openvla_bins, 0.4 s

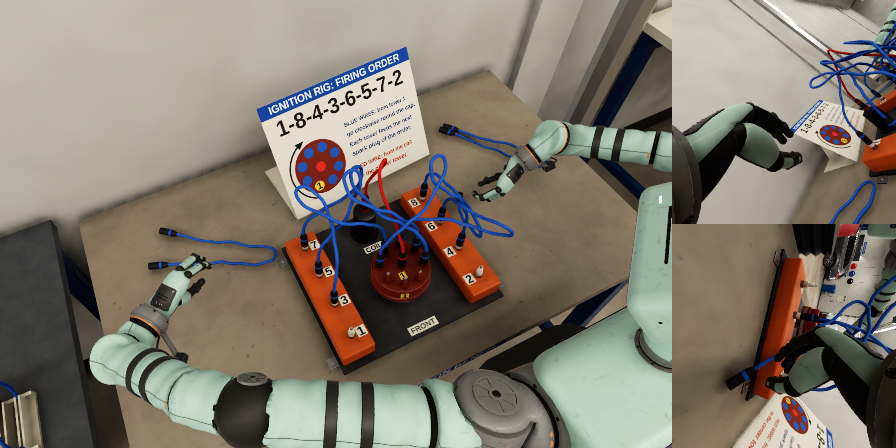R 353 -86 1217, -62 14 77, -42 77 -48, 23, tips 13 22 104, 20 57 106, 6 57 105. L -250 94 928, 32 -21 93, -27 91 30, 22, tips 13 -22 105, 20 -57 105, 5 -57 105. Base. Camera 1052, -3 -56 -83

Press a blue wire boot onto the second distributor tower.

132 131 130 163 96 94 72 128 128 128 128 128 128 128 128 128 128 128 128 128 128 128 70 128 128 128 128 128 128 128 128 128 128 128 128
